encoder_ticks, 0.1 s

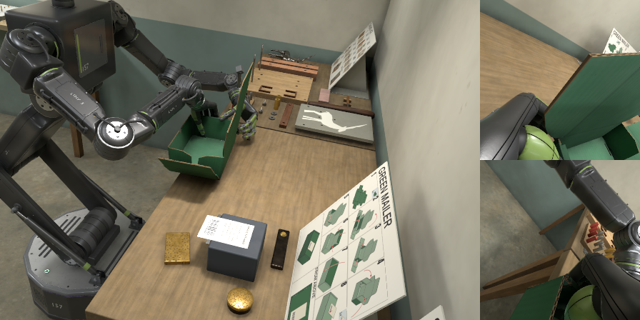R joints 58 13 -69 96 61 -63 -25, 440 107 847, 25 3 -97, -6 100 2, 3, tips 16 27 124, 21 45 124, 6 46 124, -12 60 120, -28 88 110. L joints 34 28 -26 81 89 -55 31, 562 86 889, -19 -92 -35, -97 13 18, 53, tips 26 14 122, 21 -54 126, 5 -53 127, -12 -76 122, -27 -89 109. Torso joints 382. Base. Camera 776 -1059 1507, -14 83 -54, 97 23 10
2708,2198,1258,3136,2741,1328,1759,3,16,27,124,21,45,124,6,46,124,-12,60,120,-28,88,110,2438,2371,1751,2966,3058,1422,2398,53,26,14,122,21,-54,126,5,-53,127,-12,-76,122,-27,-89,109,382,0,0,2048

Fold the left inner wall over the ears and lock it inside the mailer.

2710,2197,1258,3134,2742,1325,1759,0,18,59,112,19,30,116,5,38,119,-12,58,120,-28,89,110,2431,2370,1750,2967,3056,1425,2387,53,15,15,122,21,-54,126,5,-51,126,-12,-76,122,-27,-89,110,382,0,0,2048
